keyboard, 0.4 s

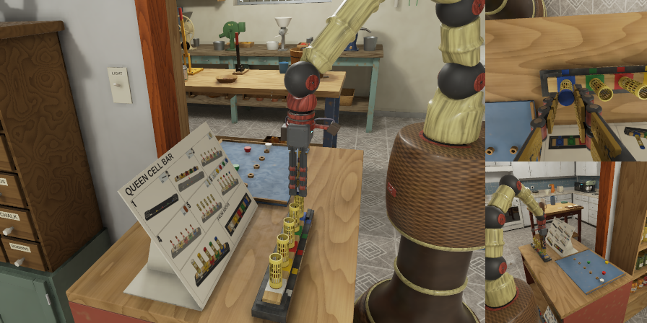R 131 464 853, 0 100 0, -31 0 -95, 26. Base. Camera 595, -2 42 91, 100 4 0

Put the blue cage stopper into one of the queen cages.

> z15
